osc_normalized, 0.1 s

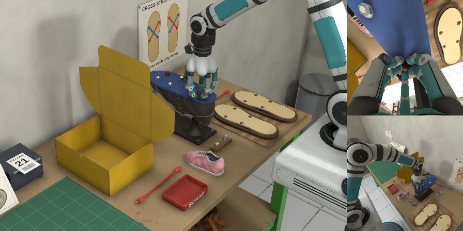R 578 -14 1008, 0 0 -100, -98 -19 0, 22, tips 0 -19 147, 18 -5 147, 11 16 147, -11 15 146, -18 -6 147. Base. Camera -311 1224 1906, 52 -65 -55, -77 -64 3

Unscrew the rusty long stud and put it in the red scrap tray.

[0.000, 0.000, 0.000, 0.000, 0.000, 0.000, 0.84, 0.000, 0.008, 0.000, -0.007, 0.000, 0.000, -0.006, -0.007, 0.000, 0.006, -0.006, 0.000, 0.006, 0.006, 0.000, 0.000, 0.000, 0.000]
